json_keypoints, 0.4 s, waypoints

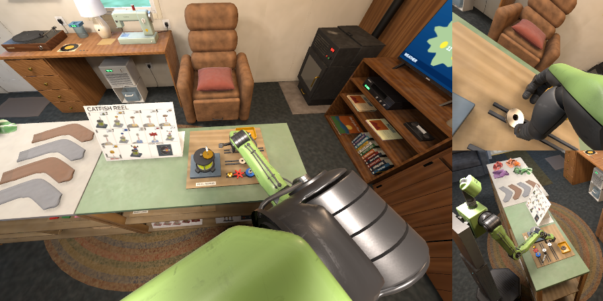R 522 -327 66, 3 -1 -100, 88 -47 3, 45, tips 15 17 124, 24 77 125, 6 77 125, -10 40 67. Base. Head -31 56. Camera 111 -37 759, 48 -29 -83, -51 -86 0
{"arm": {"points": [518.1, -325.3, 186.1, 492.9, -311.5, 65.1, 550.4, -342.3, 67.3], "thumb": [14.9, 16.6, 124.3], "index": [23.7, 76.8, 125.1], "middle": [6.5, 77.0, 125.0], "ring": [-9.8, 40.2, 66.6]}, "base": [0.0, 0.0, 0.000], "head": [-0.539, 0.974]}

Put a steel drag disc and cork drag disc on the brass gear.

{"arm": {"points": [519.8, -326.4, 156.2, 493.7, -313.2, 35.2, 552.7, -342.3, 37.3], "thumb": [15.0, 15.9, 124.5], "index": [23.0, 76.6, 125.6], "middle": [6.4, 77.6, 125.3], "ring": [-9.9, 40.2, 66.7]}, "base": [-0.1, 0.0, 0.000], "head": [-0.537, 0.973]}
